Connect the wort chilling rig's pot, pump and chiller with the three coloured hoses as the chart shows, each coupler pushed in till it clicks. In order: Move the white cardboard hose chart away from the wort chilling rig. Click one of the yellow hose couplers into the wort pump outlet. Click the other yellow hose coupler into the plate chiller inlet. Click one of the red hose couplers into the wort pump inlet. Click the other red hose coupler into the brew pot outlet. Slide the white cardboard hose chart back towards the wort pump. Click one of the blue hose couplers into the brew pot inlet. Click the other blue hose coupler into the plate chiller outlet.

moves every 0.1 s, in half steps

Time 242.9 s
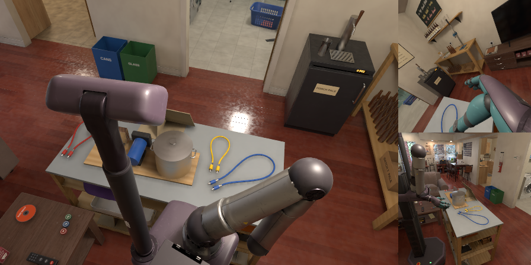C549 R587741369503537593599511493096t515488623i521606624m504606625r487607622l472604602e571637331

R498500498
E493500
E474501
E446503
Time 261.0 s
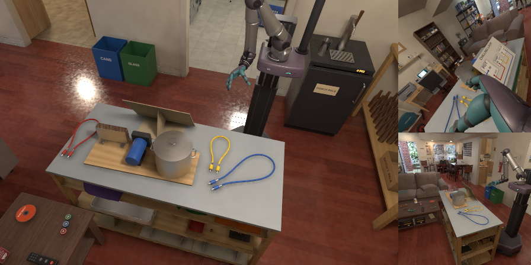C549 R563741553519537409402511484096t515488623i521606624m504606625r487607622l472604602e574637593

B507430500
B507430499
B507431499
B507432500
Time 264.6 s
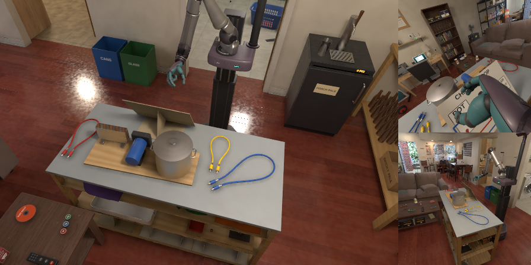C549 R477745556537560429410503457044t515517624i524575626m506576625r490540566l479539560e503632602

R455510458529464518500t500502500i500496500m500495500
R455512460529466518500t500502500m500497500
R455512460529466518500t500506499i500494499m500495499l500500499
R455512460527464519500t500502500i500499500m500498500l501500500
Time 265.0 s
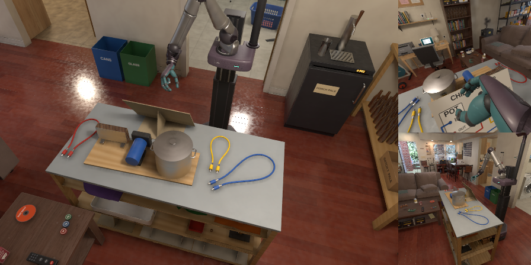C549 R470748549543574448421504439034t515522624i524571625m506572625r490540566l479539559e506632597

R455512458528464521500t500509499i499495499m500495499r500500499l500500499
R455512458528464521500t500498500i500502500m500501500r500500501l500500501
R456512457527464519500r500500501
R456512457527464519500r500500501
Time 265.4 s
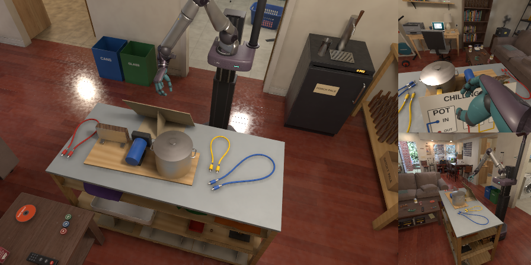C549 R462751543543585471435507425035t515522624i524571625m506572625r490540567l479539560e506635591

R456510457527464519500
R459512458527464519500l500500499
R459512458527464519500
R461512458527464519500
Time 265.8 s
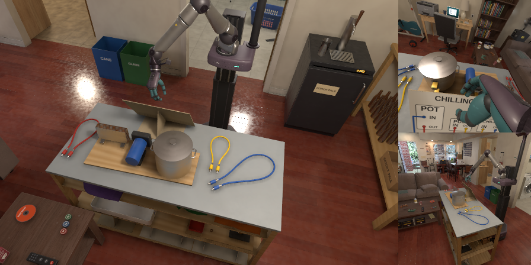C549 R454754537537593494451514414036t515521624i524572625m506573625r490540567l478539559e505640582

R459512458527466519500
R460514460527466519500
R462518461525466520500
R466520464525466518500
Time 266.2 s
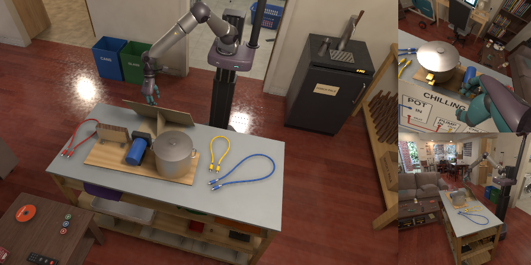C549 R447757531526595515467524409036t515521624i524572625m506573625r490540567l478539559e506647573

R471518473521472515500
R478512479518478512500
R488506487
hold
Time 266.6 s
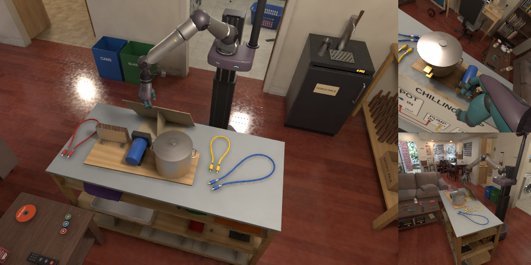C549 R443759527518595527476531408036t515521624i524572625m506573625r490540567l478539559e506654566

R500500500501498502500
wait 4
R502498504
hold
R502496504
hold
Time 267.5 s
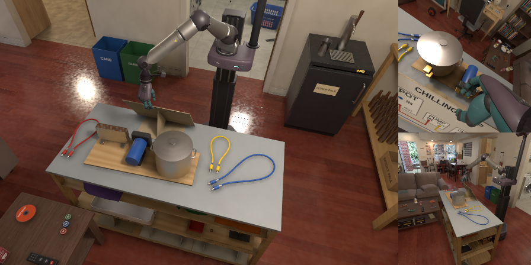C549 R443759527518595527477531408036t515521624i524572625m506573625r490540567l478539559e506654566

hold
hold
R506512508498500496500t500504500i500496500m500496500
R510528513498502494500
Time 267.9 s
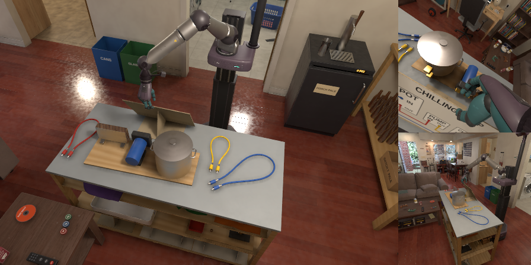C549 R443760528519595527477531408033t515523624i524570625m506571625r490540567l478539559e506654566

R512540519499504492500i500496500m500496500
R513544521498504490500t500503500i500497500m500497500
R513546521498504490500i500499500m500499500r500500499e473520507
R513544521498502490500t501516496i499492498m500492498r500500497l501500498
